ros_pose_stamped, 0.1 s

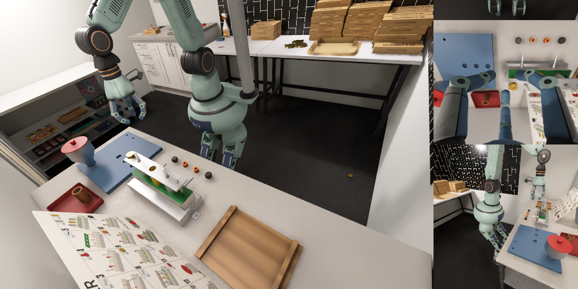R 361 -1 1062, 0 -1 -100, 50 87 -1, 40, tips 0 -28 146, 24 14 147, -24 14 147. Base. Camera 636 649 1397, -55 -53 -65, -58 80 -17
pose: {position: {x: 0.3607, y: -0.0005, z: 1.0621}, orientation: {x: -0.257, y: -0.966, z: 0.004, w: 0.000}}
gripper: {position: 0.0401}
thumb: {thumb_x: 0.0000, thumb_y: -0.0281, thumb_z: 0.1463}
index: {index_x: 0.0241, index_y: 0.0143, index_z: 0.1467}
middle: {middle_x: -0.0245, middle_y: 0.0136, middle_z: 0.1469}
base: {forward: 0.0000, left: 0.0000, turn_left: 0.000}

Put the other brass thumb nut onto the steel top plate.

pose: {position: {x: 0.3606, y: 0.0003, z: 1.0621}, orientation: {x: -0.257, y: -0.966, z: 0.005, w: 0.000}}
gripper: {position: 0.0403}
thumb: {thumb_x: 0.0000, thumb_y: -0.0279, thumb_z: 0.1472}
index: {index_x: 0.0242, index_y: 0.0143, index_z: 0.1467}
middle: {middle_x: -0.0246, middle_y: 0.0137, middle_z: 0.1468}
base: {forward: -0.0010, left: 0.0046, turn_left: 0.010}
